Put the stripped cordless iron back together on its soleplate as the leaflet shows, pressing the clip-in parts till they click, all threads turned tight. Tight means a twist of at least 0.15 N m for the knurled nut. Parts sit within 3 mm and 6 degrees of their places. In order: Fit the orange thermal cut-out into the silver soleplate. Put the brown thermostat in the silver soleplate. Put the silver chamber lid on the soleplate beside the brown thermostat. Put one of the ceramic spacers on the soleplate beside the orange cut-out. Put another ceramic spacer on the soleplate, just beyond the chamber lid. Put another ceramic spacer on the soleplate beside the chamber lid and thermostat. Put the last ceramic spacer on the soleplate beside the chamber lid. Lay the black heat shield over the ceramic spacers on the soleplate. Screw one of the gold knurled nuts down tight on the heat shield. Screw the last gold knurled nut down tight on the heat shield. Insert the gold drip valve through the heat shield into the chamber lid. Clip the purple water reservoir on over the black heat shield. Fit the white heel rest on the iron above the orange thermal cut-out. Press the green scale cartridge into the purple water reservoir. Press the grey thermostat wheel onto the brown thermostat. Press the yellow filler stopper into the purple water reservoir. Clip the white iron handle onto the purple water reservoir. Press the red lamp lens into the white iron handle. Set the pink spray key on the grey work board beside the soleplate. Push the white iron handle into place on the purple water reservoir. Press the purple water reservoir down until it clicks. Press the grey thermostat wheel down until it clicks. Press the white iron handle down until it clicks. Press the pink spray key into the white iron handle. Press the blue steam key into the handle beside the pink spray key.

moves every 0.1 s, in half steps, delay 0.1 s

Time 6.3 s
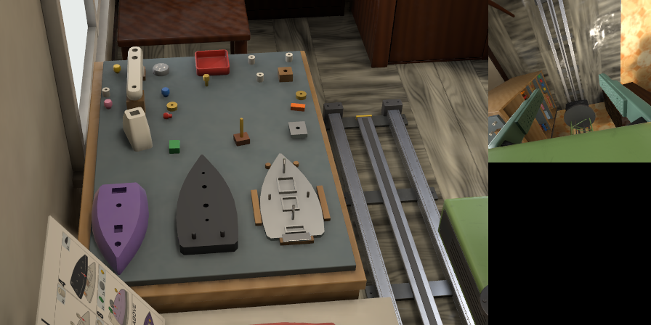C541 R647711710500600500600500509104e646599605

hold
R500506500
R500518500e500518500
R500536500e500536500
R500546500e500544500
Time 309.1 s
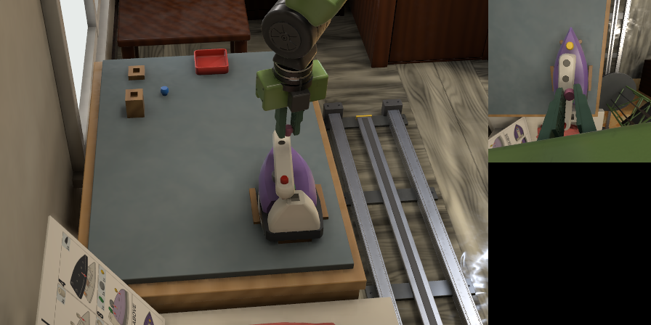C541 R515727528497600509595500531016e576572484

R405504501503500501500
R411520501
R426548501503500503500
R445572504
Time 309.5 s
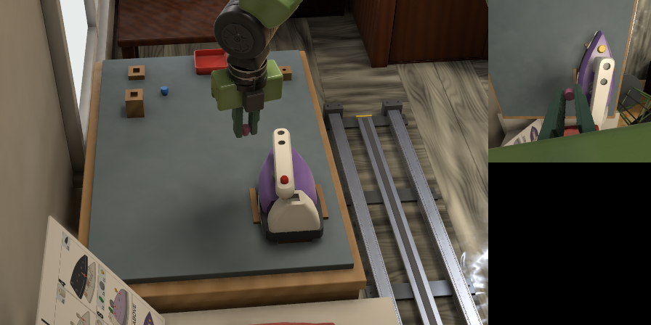C541 R497732528497599510595500531016e562579486

R464586502503500503500
R478592500
R487590499503500501500
R494584501
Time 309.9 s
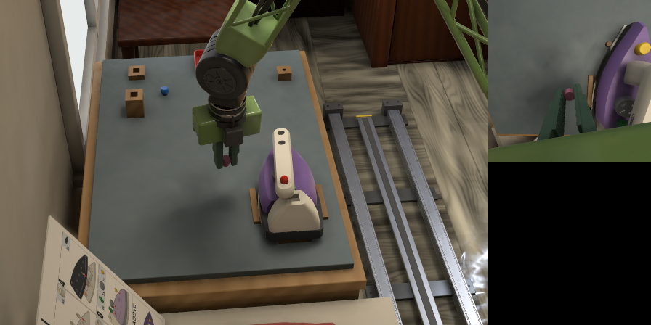C541 R490752528496599512595500531016e546590493

R497564499
R500540500
R500522500
R500514500
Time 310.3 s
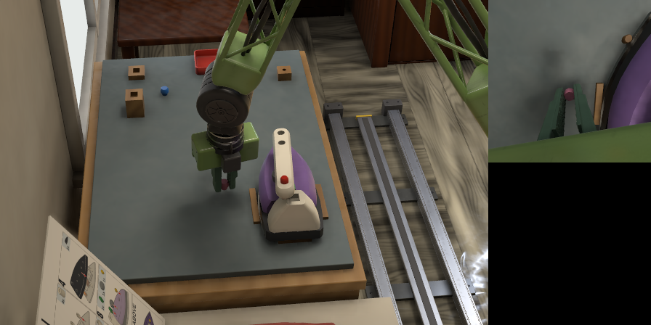C541 R490762528496599513595500531016e539596496

hold
hold
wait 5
R500506500
R500512500503498501500
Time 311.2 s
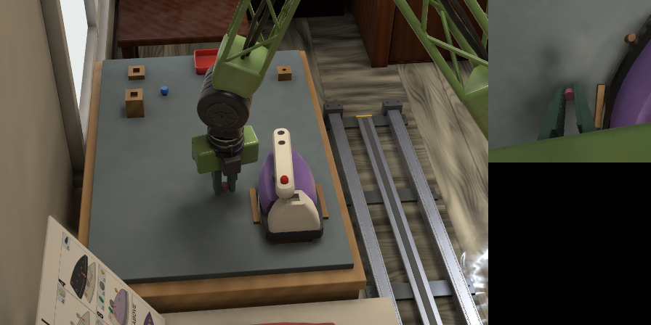C541 R490763528496599513595500531016e538597497

R501514502
R500512500
R500508500
hold
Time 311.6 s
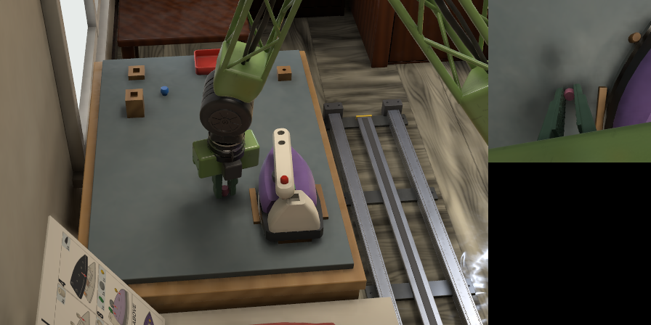C541 R490766528495599514595500532016e536598497

hold
hold
R500500500500500500510
hold
hold
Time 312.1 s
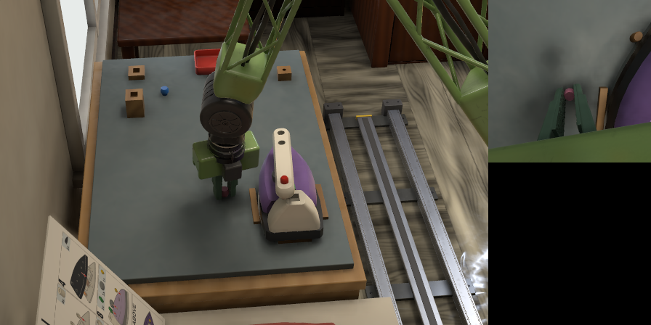C541 R490766528495599514595500532022e536598497

hold
R500496500
R500476500
R502450499500502500500
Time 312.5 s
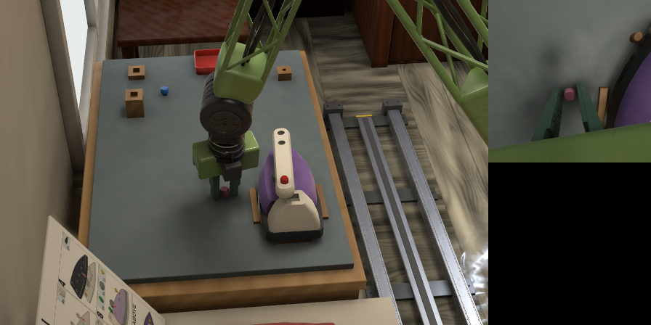C541 R490765528496599514595500532026e538597497

R504422498497506499500
R507408497494512496520
R514404498489518494500
R527408497488520492500
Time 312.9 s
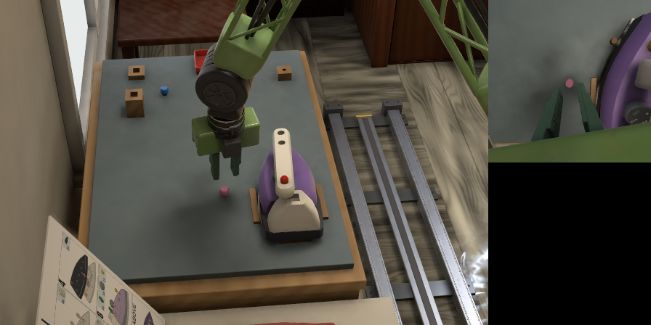C541 R492747528498599511597499525032e551586491

R548420499488522492500
R567436500488522492500
R582466504490522491500
R588494504492520491500
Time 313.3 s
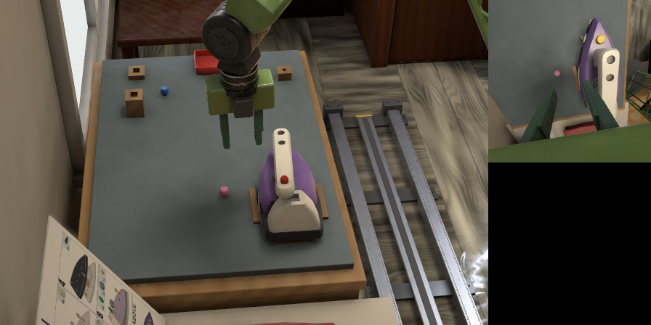C541 R503731528504600502599495509046e565578489

R568510502492512492500
R542516502496506495500
R519516503
R507512501
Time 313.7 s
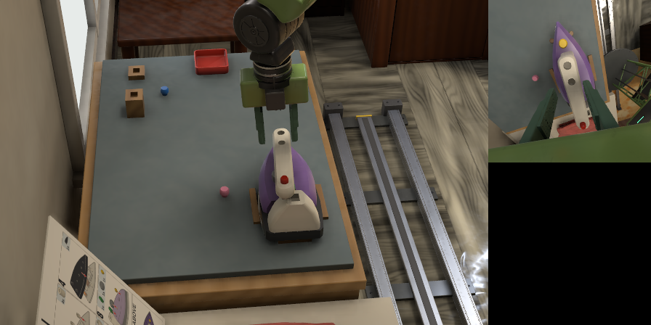C541 R516733528509600497600491501046e568577492

hold
hold
hold
hold
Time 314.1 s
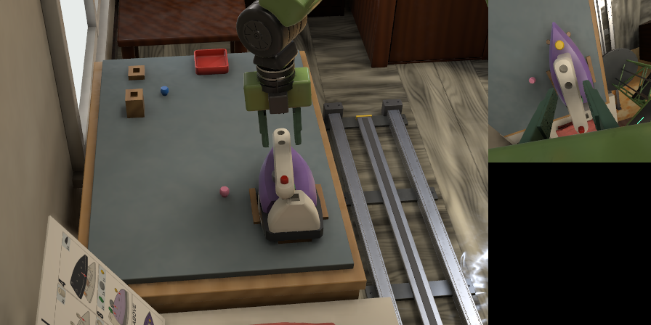C541 R517734528509600497600491501046e568578492

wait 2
R502518499
R503532497498500501500
R502534499
R502526499
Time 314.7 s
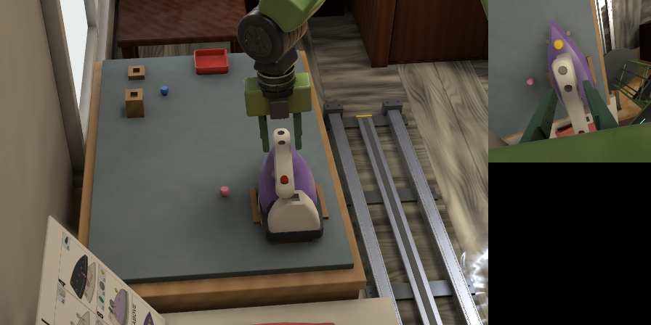C541 R517739528509600496600491501046e565580494

R502516499
R500506500
hold
R500500500500500500476
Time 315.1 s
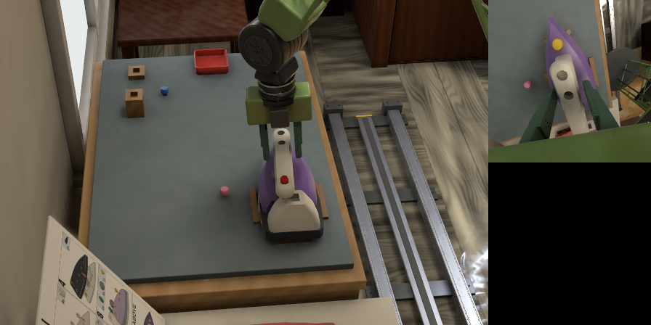C541 R517741528509600496600491501046e563581495

hold
hold
hold
hold
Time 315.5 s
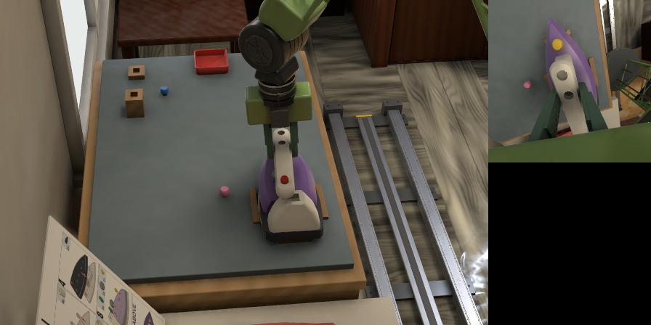C541 R518742528509600496600491501032e563581495

hold
hold
hold
R500500500501500502500
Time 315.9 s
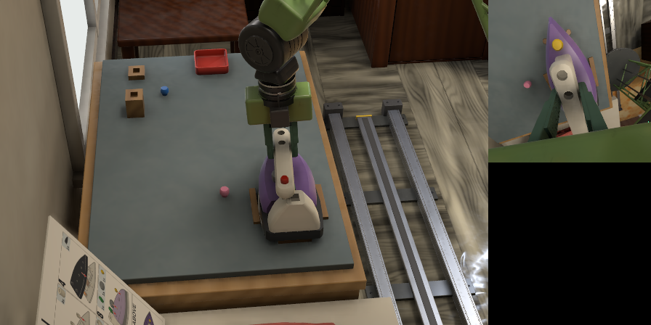C541 R518742528509600496600491501031e563581495

R502498499502498504500
R504498498502496506500
R504498498502496506500
R504498500502496506500
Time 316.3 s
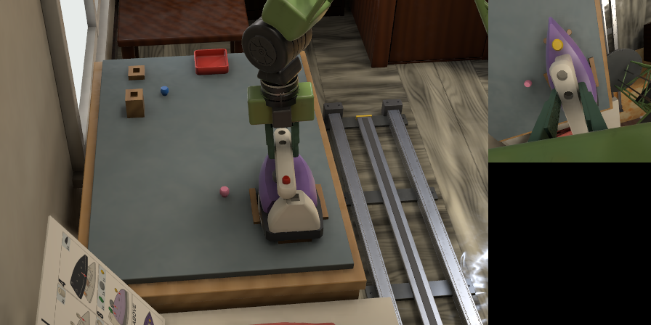C541 R518741528506600497600495502031e565580495

R506498499502496506500
R506498499502496506500
R504498498502496506500
hold
